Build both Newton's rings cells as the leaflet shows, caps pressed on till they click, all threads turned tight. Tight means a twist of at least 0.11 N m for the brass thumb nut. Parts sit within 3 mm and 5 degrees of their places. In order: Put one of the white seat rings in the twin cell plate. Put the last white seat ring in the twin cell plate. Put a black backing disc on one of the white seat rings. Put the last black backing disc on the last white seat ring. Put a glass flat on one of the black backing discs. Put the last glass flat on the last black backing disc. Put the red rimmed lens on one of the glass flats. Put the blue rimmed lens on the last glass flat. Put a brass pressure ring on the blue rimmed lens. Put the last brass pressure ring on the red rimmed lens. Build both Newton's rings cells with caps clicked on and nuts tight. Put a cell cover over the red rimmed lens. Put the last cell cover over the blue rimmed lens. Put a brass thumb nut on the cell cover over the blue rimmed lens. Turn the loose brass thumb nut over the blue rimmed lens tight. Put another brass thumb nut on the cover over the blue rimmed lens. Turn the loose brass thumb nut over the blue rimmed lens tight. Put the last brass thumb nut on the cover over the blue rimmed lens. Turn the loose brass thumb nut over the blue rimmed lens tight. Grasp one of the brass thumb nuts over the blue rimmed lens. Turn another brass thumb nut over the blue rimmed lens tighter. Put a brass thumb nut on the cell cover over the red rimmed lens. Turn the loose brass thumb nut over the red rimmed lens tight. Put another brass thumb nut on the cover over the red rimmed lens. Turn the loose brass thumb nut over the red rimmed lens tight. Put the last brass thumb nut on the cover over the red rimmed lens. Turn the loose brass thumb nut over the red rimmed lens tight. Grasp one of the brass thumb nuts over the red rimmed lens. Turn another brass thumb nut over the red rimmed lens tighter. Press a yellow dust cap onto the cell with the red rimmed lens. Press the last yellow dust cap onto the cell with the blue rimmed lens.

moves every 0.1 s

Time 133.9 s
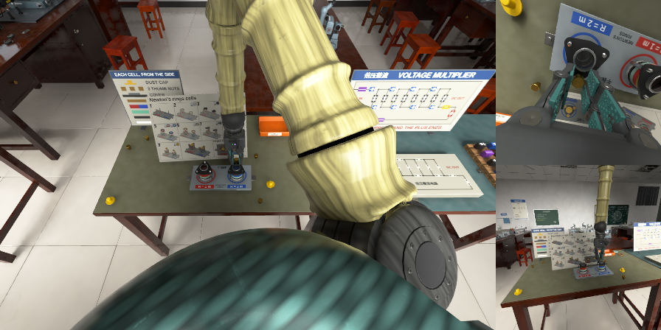C554 R489683401500600500400500500023e495508377 E462554

hold
R500500500500500500507
hold
hold
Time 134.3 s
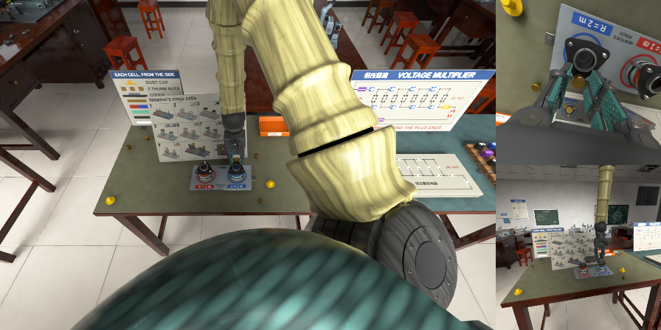C554 R489683401500600500400500500030e495508377 E462554

hold
R500498499
R500493500
R500486501
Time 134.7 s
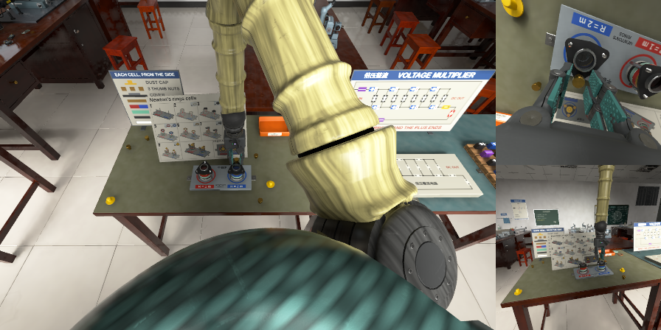C554 R489682401500600500400500500030e495507376 E462554

R505477504500504500500
R512473509500508500506
R523484519500514500500
R532500528500520500500
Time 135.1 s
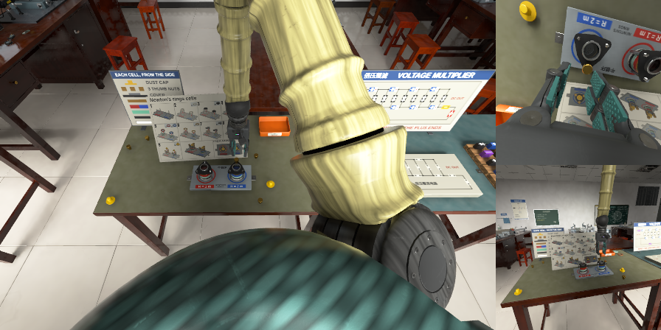C553 R495673406500600500401500512036e501500375 E462554

R535511532500523500500
R533516529500521500500
R527524521500516499500
R518529513501511499500
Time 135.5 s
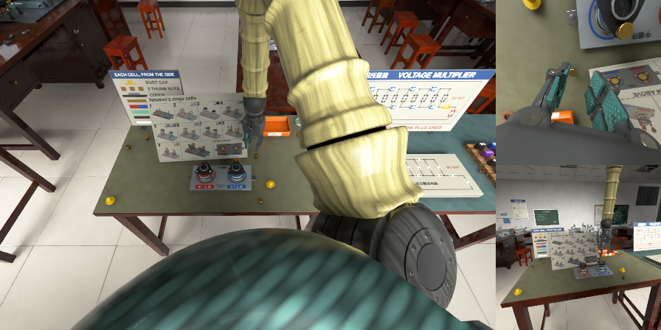C554 R509680418500600499409500542036e508508382 E462554

R509526507501506500500
R502518503501502500500
R501509500
hold
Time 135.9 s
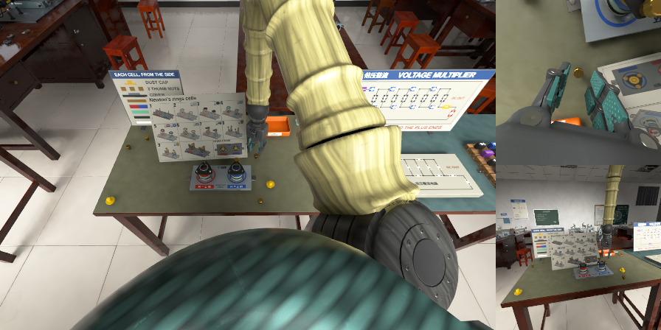C554 R511689420500600500412500547036e510516386 E462554

R499498499500500500500
hold
R499500500
hold
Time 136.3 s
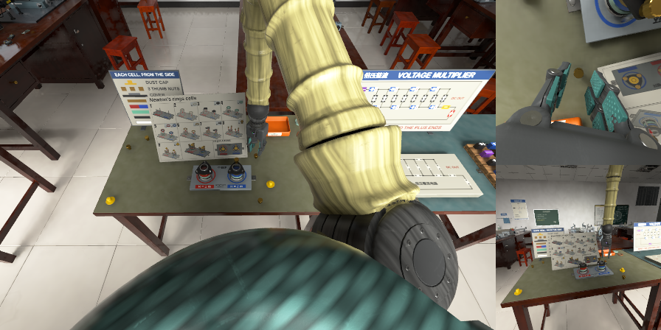C554 R511689420500600500412500547036e510516386 E462554

hold
R500504500
R500511500
R500519500
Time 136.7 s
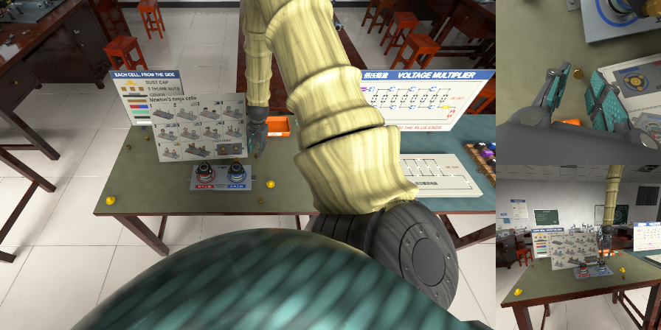C554 R511691420500600500412500547036e510518388 E462554

R500523500
R500520500
R500513500
R500506499
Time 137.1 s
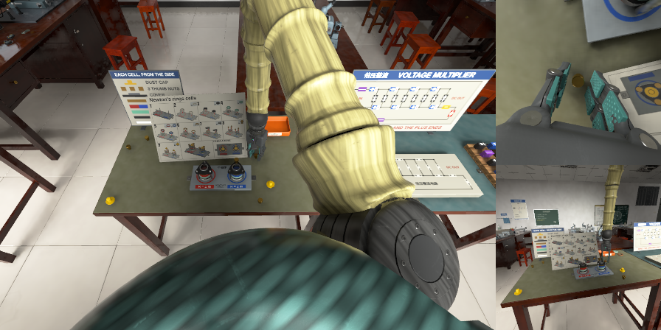C554 R511700420500600500412500547036e510525390 E462554

hold
hold
R499499500500500500464
hold
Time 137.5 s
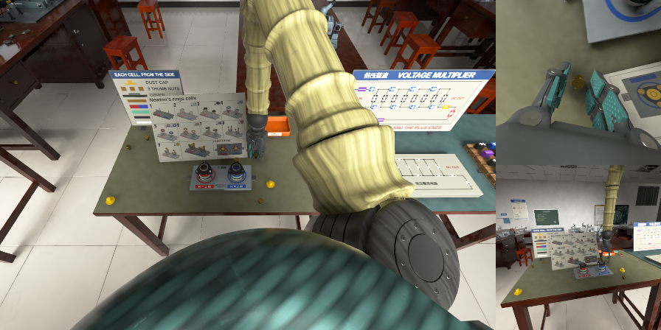C554 R511700420500600500412500547033e510526391 E462554

hold
R500500499
hold
hold
hold
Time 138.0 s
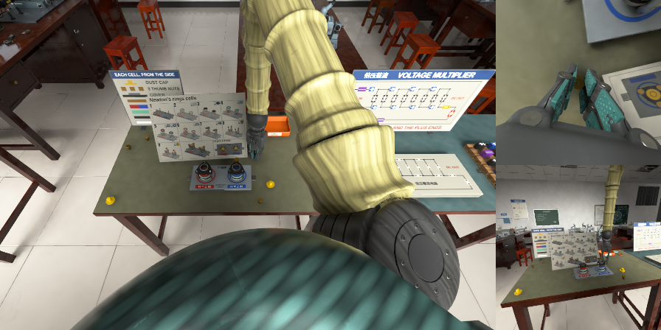C554 R511700420500600500412500547016e510526391 E462554

R500492500
R499483499
R497472493
R493465486
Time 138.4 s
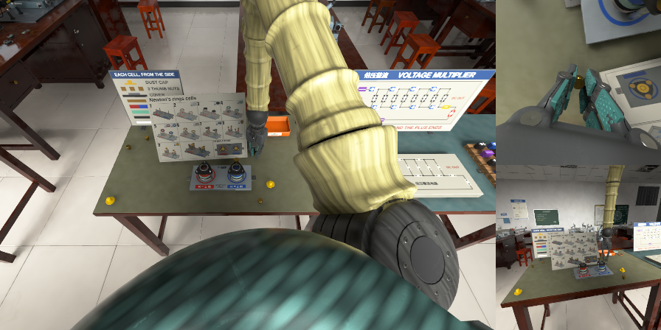C554 R511696419500600500412500547016e510519388 E462554

R487467474
R482474463
R480479458
R481481459
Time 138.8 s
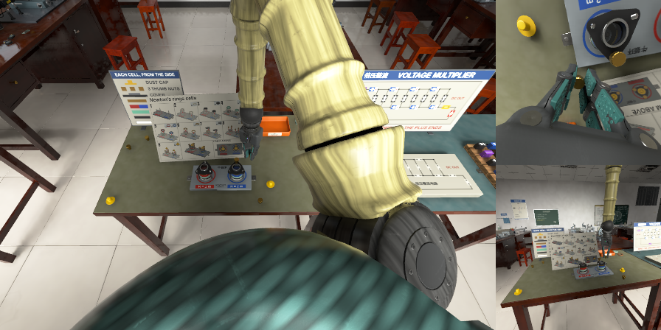C554 R504681405500600500412500547016e505506380 E462554

R481484460
R482490463
R488501474
R493509487
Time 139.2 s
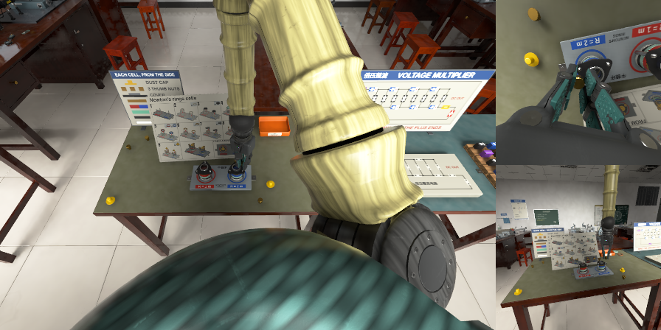C554 R497677390500600500412500547016e499501375 E462554

R498509496
hold
hold
hold
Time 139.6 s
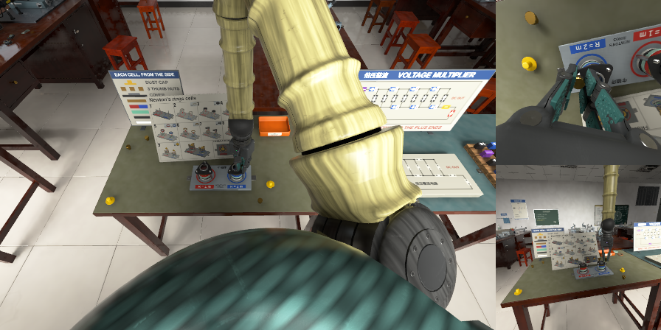C554 R496680388500600500412500547016e499502375 E462554

hold
hold
hold
R500500500
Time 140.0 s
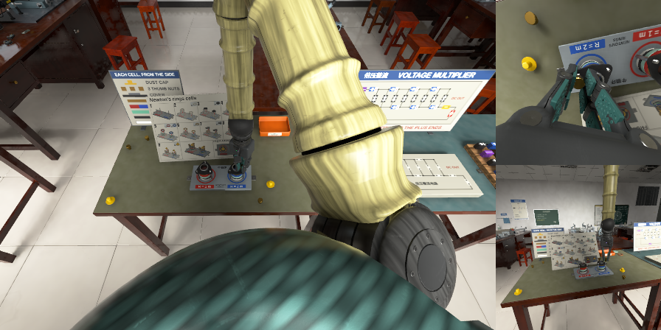C554 R496680388500600500412500547016e499502375 E462554

R499500500
hold
hold
hold
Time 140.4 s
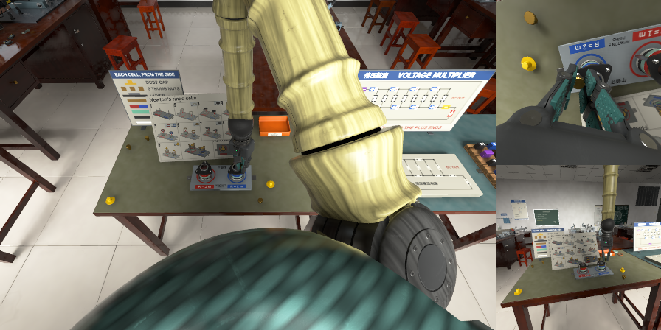C554 R496680389500600500412500547016e499503375 E462554

R500504500
R500508500
R500508500
R500507500
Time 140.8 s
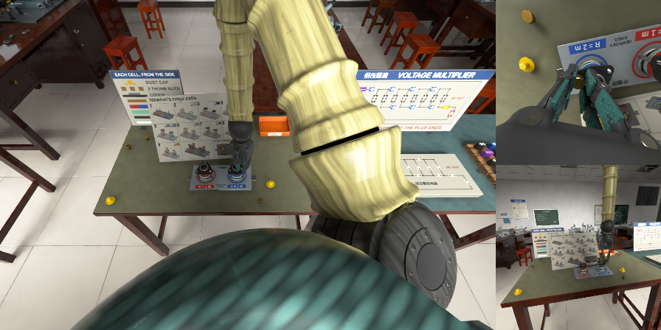C554 R496683389500600499412500547016e499505377 E462554

R500504500
hold
hold
R500503500500500500510
